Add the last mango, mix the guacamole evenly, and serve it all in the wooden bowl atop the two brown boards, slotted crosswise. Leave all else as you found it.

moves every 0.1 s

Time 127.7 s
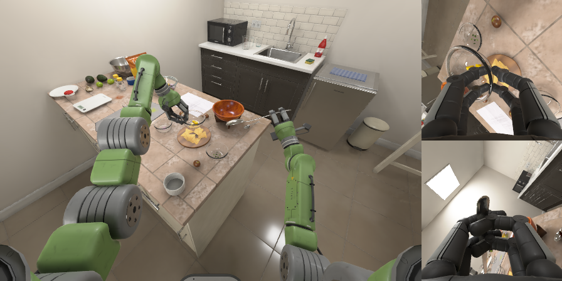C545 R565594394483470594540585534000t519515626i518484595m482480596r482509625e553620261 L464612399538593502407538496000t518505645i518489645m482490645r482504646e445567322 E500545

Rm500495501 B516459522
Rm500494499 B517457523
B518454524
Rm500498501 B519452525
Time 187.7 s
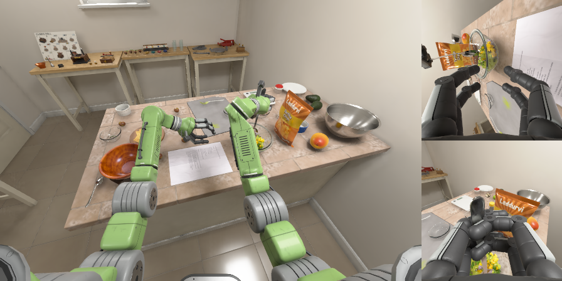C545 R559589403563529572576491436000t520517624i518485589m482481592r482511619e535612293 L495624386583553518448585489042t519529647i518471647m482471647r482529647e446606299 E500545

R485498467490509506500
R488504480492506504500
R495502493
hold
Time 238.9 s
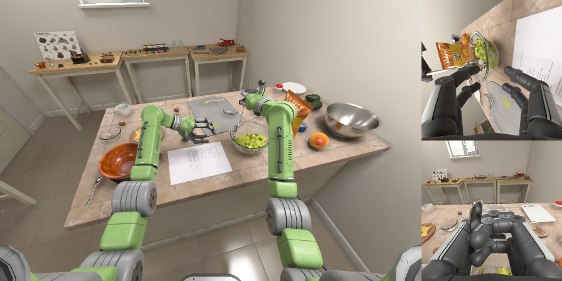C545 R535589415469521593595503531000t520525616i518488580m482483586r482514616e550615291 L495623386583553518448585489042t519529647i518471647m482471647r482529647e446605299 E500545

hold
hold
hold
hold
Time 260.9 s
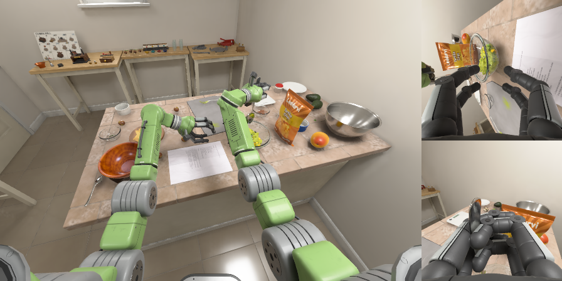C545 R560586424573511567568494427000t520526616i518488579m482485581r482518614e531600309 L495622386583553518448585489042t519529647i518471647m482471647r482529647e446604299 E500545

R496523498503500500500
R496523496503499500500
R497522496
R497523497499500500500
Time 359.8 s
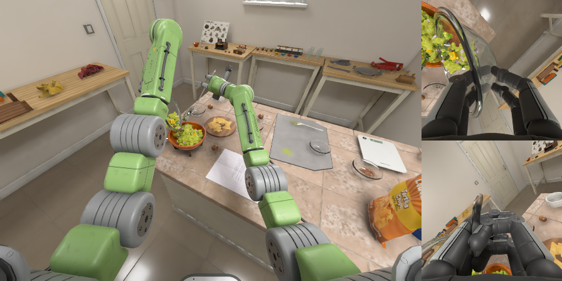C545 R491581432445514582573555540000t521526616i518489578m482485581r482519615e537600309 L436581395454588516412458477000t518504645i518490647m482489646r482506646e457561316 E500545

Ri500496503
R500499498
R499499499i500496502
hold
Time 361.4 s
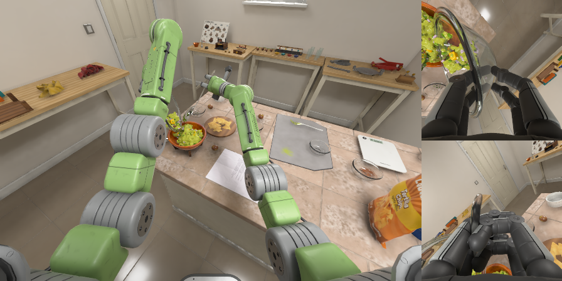C545 R490581432444514582573555540000t521526616i518488578m482485581r482519615e536600309 L436581395454588516412458477000t519504645i518490647m482489646r482506646e457561316 E500545

hold
hold
hold
hold
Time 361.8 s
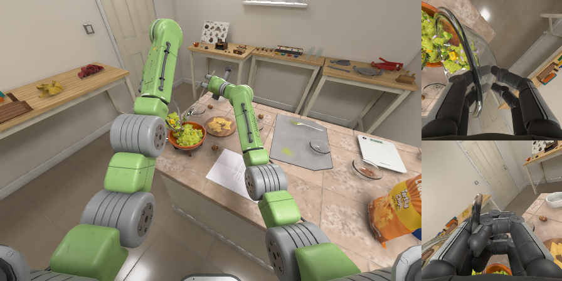C545 R490581432444514582573555540000t521527616i518488578m482485581r482519615e536600309 L436581395454588516412458477000t519504645i518490647m482489646r482506646e457561316 E500545

hold
hold
hold
hold
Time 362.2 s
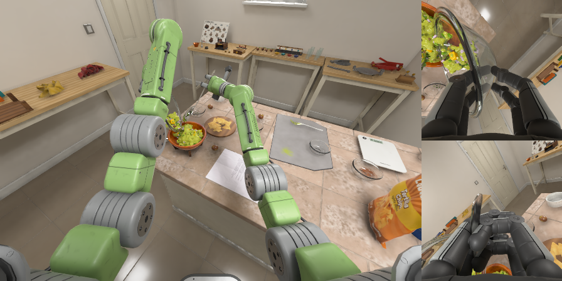C545 R490581432444514582573555540000t520526616i518488578m482485581r482519615e536600309 L436581395454588516412458477000t519504645i518490647m482489646r482506646e457561316 E500545

hold
hold
hold
hold
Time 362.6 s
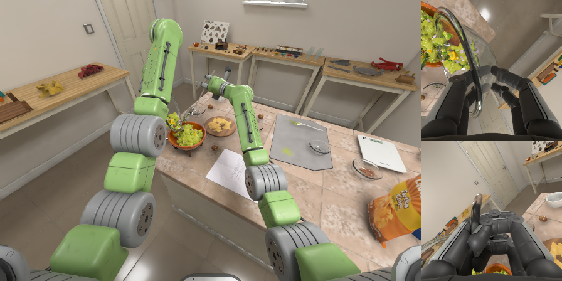C545 R490581432444514582573555540000t521526616i518488578m482485581r482519615e536600309 L436581395454588516412458477000t519504645i518490647m482489646r482506646e457561316 E500545

hold
Lm500541470r500460467
hold
hold
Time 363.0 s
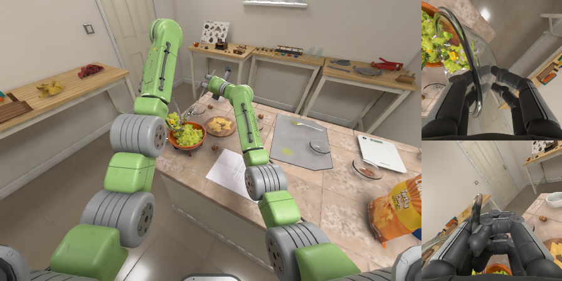C545 R490581432444514582573555540000t521527616i518488578m482485581r482519615e536600309 L436581395454588516412458477000t519504645i518490647m482489646r482506646e457561316 E500545

hold
hold
hold
hold
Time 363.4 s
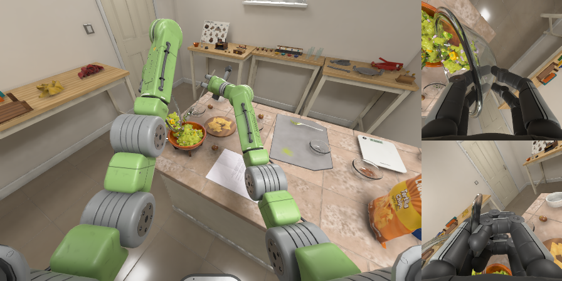C545 R490581432444514582573555540000t520526616i518488578m482485581r482519615e536600309 L436581395454588516412458477000t519504645i518490647m482489646r482506646e457561316 E500545

hold
hold
hold
hold
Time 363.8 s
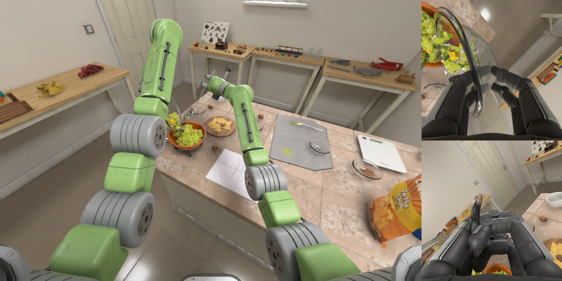C545 R490581432444514582573555540000t521526616i518488578m482485581r482519615e536600309 L436581395454588516412458477000t519504645i518490647m482489646r482506646e457561316 E500545

hold
hold
hold
hold
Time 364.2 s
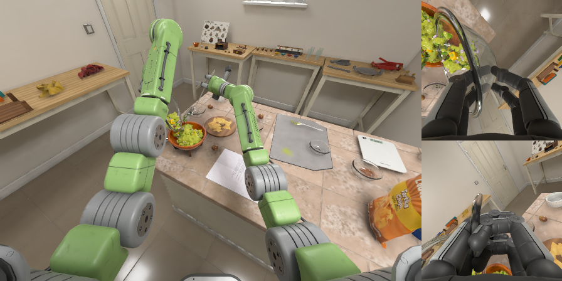C545 R490581432444514582573555540000t521527616i518488578m482485581r482519615e536600309 L436581395454588516412458477000t519504645i518490647m482489646r482506646e457561316 E500545

hold
hold
hold
hold
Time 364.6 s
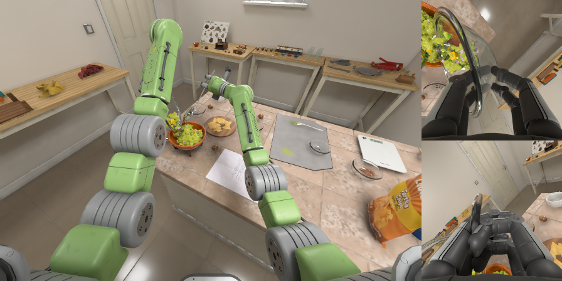C545 R490581432444514582573555540000t520526616i518488578m482485581r482519615e536600309 L436581395454588516412458477000t519504645i518490647m482489646r482506646e457561316 E500545

hold
hold
hold
hold
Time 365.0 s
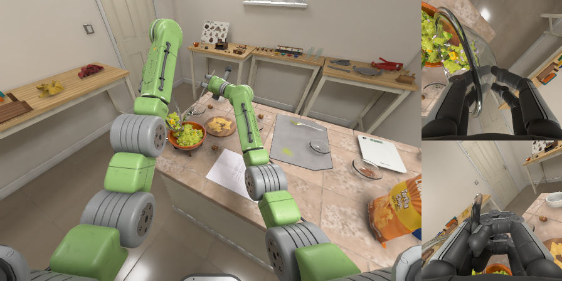C545 R490581432444514582573555540000t521526616i518488578m482485581r482519615e536600309 L436581395454588516412458477000t519504645i518490647m482489646r482506646e457561316 E500545

hold
hold
hold
hold
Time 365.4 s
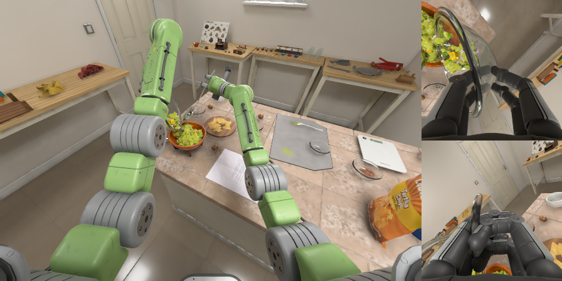C545 R490581432444514582573555540000t521527616i518488578m482485581r482519615e536600309 L436581395454588516412458477000t519504645i518490647m482489646r482506646e457561316 E500545

hold
hold
hold
hold
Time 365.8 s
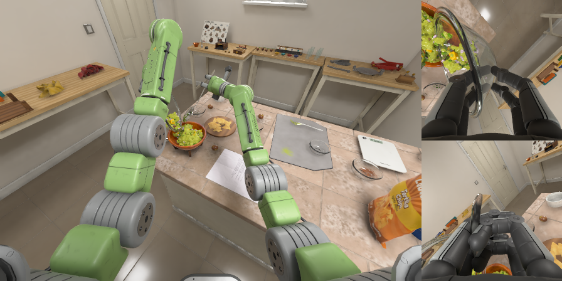C545 R490581432444514582573555540000t520526616i518488578m482486581r482519615e536600309 L436581395454588516412458477000t519504645i518490647m482489646r482506646e457561316 E500545

hold
hold
hold
hold
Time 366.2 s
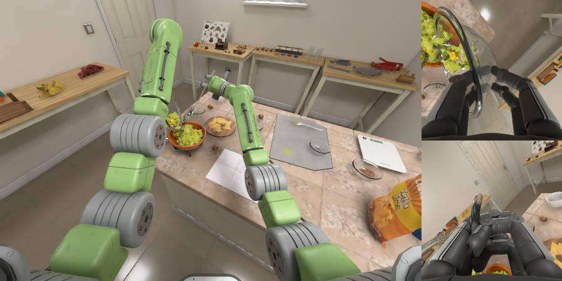C545 R490581432444514582573555540000t521526616i518488578m482485581r482519615e536600309 L436581395454588516412458477000t519504645i518490647m482489646r482506646e457561316 E500545

hold
hold
hold
hold
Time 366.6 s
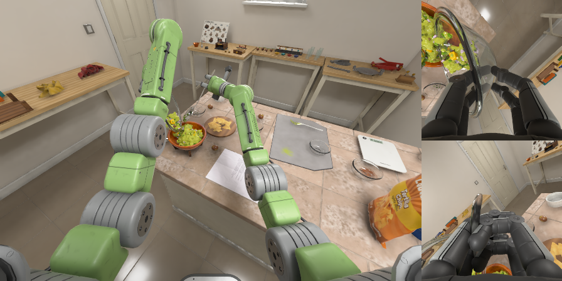C545 R490581432444514582573555540000t521527616i518488578m482485581r482519615e536600309 L436581395454588516412458477000t519504645i518490647m482489646r482506646e457561316 E500545

hold
hold
hold
hold
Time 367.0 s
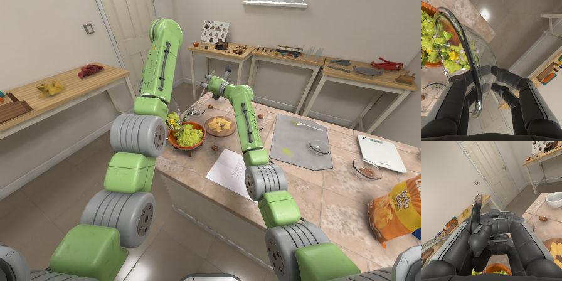C545 R490581432444514582573555540000t520526616i518488578m482486581r482519615e536600309 L436581395454588516412458477000t519504645i518490647m482489646r482506646e457561316 E500545

hold
hold
hold
Lm500541471
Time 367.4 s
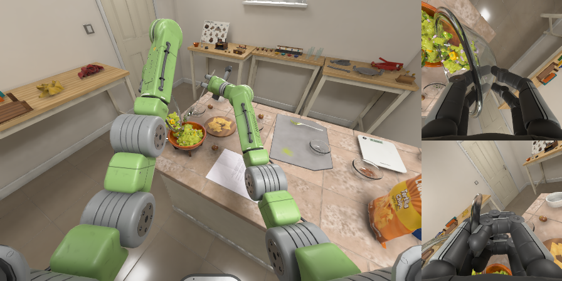C545 R490581432444514582573555540000t521526616i518488578m482486581r482519615e536600309 L436581395454588516412458477000t519504645i518490647m482489646r482506646e457561316 E500545

hold
hold
hold
hold
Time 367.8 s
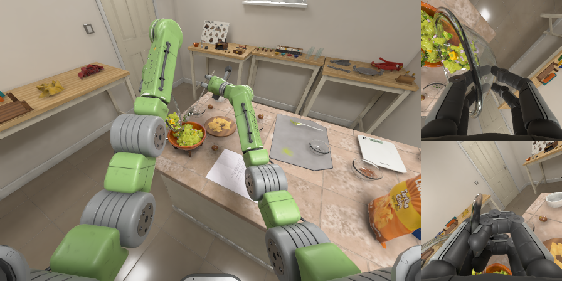C545 R490581432444514582573555540000t521527616i518488578m482486581r482519615e536600309 L436581395454588516412458477000t519504645i518490647m482489646r482506646e457561316 E500545

hold
hold
hold
hold
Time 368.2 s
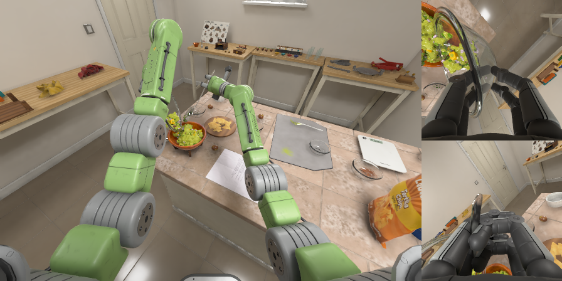C545 R490581432444514582573555540000t520526616i518488578m482486581r482519615e536600309 L436581395454588516412458477000t519504645i518490647m482489646r482506646e457561316 E500545

hold
Ri500496503
Rm500497504
hold
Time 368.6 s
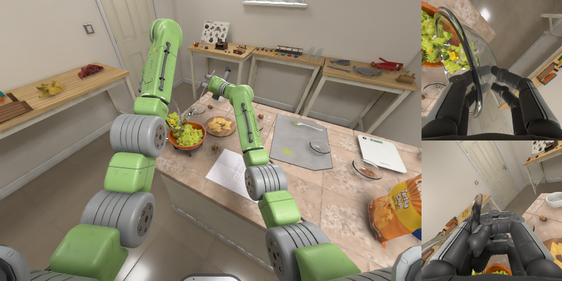C545 R490581432444514582573555540000t521526616i518488578m482486580r482519615e536600309 L436581395454588516412458477000t519504645i518490647m482489646r482506646e457561316 E500545

hold
Ri500496502
hold
Ri500496504m500497505
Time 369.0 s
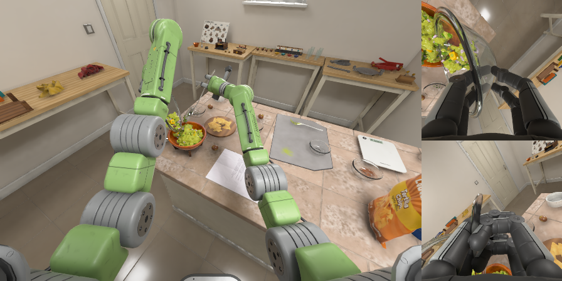C545 R490581432444514582573555540000t521527616i518488578m482486580r482519615e536600309 L436581395454588516412458477000t519504645i518490647m482489646r482506646e457561316 E500545

Ri500496503
hold
Rm500498505
Ri500495502
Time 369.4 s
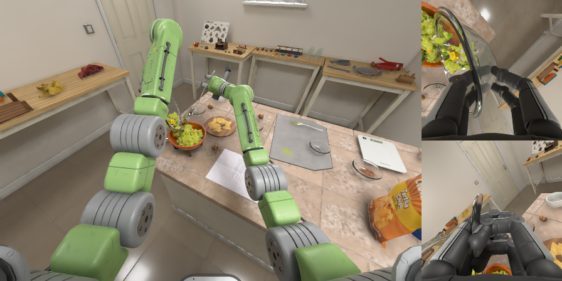C545 R490581432444514582573555540000t520526616i518488578m482486580r482519615e536600309 L436581395454588516412458477000t519504645i518490647m482489646r482506646e457561316 E500545

Lm500540472r500459466
hold
hold
hold
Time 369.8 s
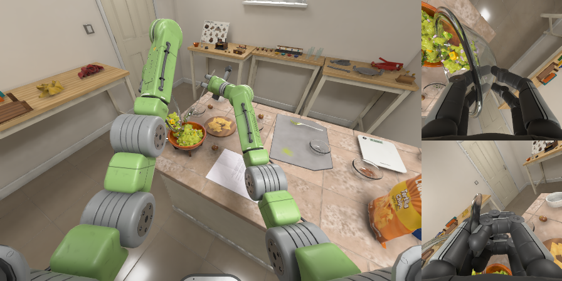C545 R490581432444514582573555540000t521526616i518488578m482486581r482519615e536600309 L436581395454588516412458477000t519504645i518490647m482489646r482506646e457561316 E500545

hold
Ri500497503
Rm500497504
Ri500496503
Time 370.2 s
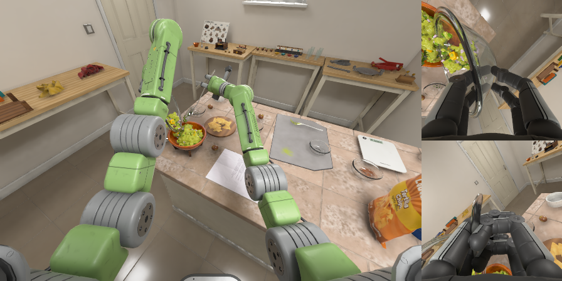C545 R490581432444514582573555540000t521527616i518488578m482486580r482519615e536600309 L436581395454588516412458477000t519504645i518490647m482489646r482506646e457561316 E500545

hold
Ri500496502
Ri500495502
hold
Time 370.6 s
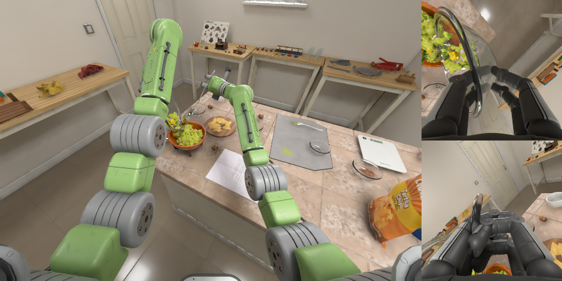C545 R490581432444514582573555540000t520526616i518488578m482486580r482519615e536600309 L436581395454588516412458477000t519504645i518490647m482489646r482506646e457561316 E500545

hold
Ri500496504
Ri500496503m500497505
hold
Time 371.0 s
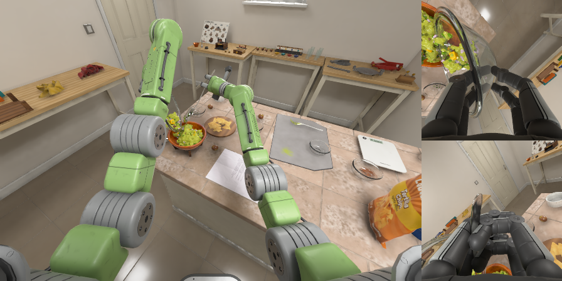C545 R490581432444514582573555540000t521526616i518488578m482486581r482519615e536600309 L436581395454588516412458477000t519504645i518490647m482489646r482506646e457561316 E500545

hold
Ri500496502
Ri500495502
hold
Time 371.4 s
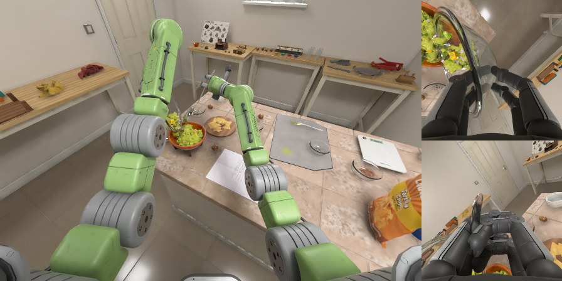C545 R490581432444514582573555540000t521526616i518488578m482485580r482519615e536600309 L436581395454588516412458477000t519504645i518490647m482489646r482506646e457561316 E500545

Ri500496503
hold
hold
Ri500496502
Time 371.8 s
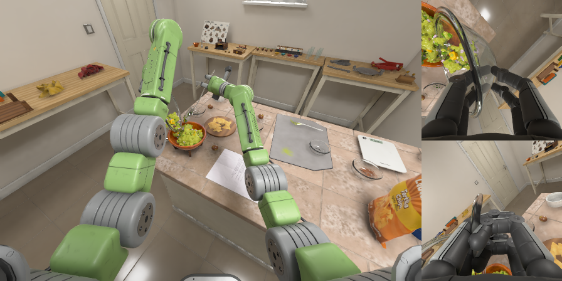C545 R490581432444514582573555540000t520526616i518488578m482485580r482519615e536600309 L436581395454588516412458477000t519504645i518490647m482489646r482506646e457561316 E500545

Rm500498505
Ri500495501
hold
hold
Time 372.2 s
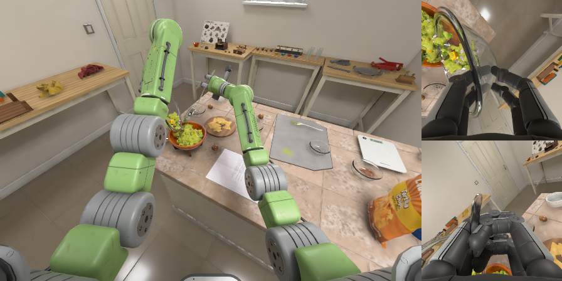C545 R490581432444514582573555540000t521526616i518488578m482486580r482519615e536600309 L436581395454588516412458477000t519504645i518490647m482489646r482506646e457561316 E500545

hold
hold
hold
hold
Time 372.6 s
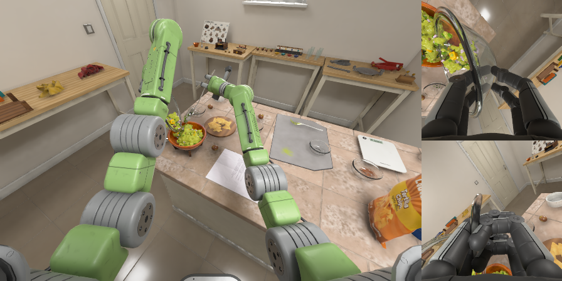C545 R490581432444514582573555540000t521526616i518488578m482486580r482519615e536600309 L436581395454588516412458477000t519504645i518490647m482489646r482506646e457561316 E500545

hold
Ri500497504
hold
Rm500497504
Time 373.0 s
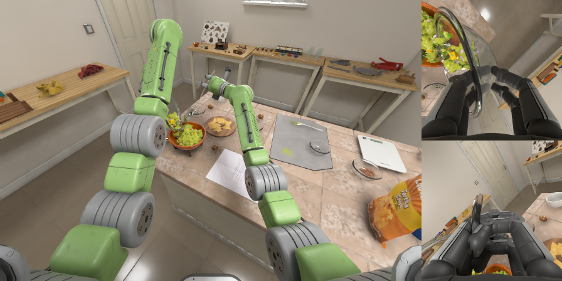C545 R490581432444514582573555540000t520526616i518488578m482486580r482519615e536600309 L436581395454588516412458477000t519504645i518490647m482489646r482506646e457561316 E500545

Ri500496503
Ri500496502
Ri500495501
hold
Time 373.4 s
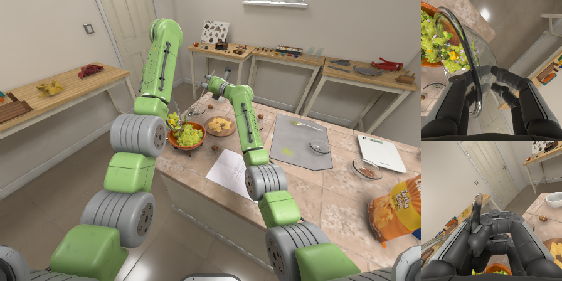C545 R490581432444514582573555540000t521526616i518488578m482486580r482519615e536600309 L436581395454588516412458477000t519504645i518490647m482489646r482506646e457561316 E500545

hold
hold
hold
hold
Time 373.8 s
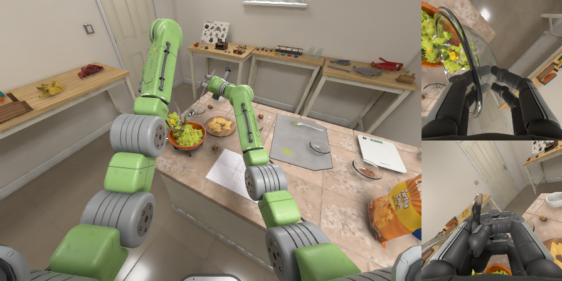C545 R490581432444514582573555540000t521526616i518488578m482486580r482519615e536600309 L436581395454588516412458477000t519504645i518490647m482489646r482506646e457561316 E500545

hold
hold
hold
hold
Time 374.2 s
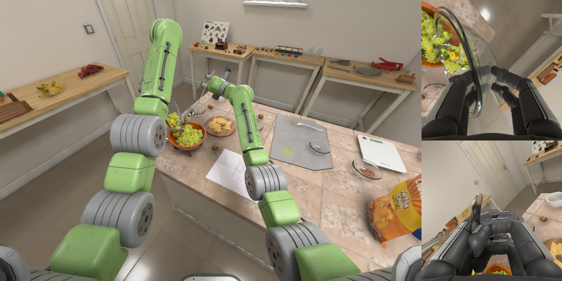C545 R490581432444514582573555540000t520526616i518488578m482486580r482519615e536600309 L436581395454588516412458477000t519504645i518490647m482489646r482506646e457561316 E500545

Ri500496504
Rm500498505
Ri500496503
hold
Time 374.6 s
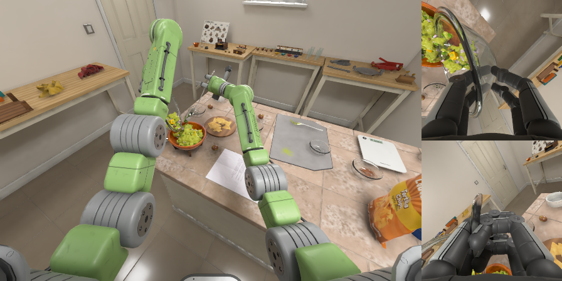C545 R490581432444514582573555540000t521526616i518488578m482486580r482519615e536600309 L436581395454588516412458477000t519504645i518490647m482489646r482506646e457561316 E500545

Ri500496502
hold
hold
hold
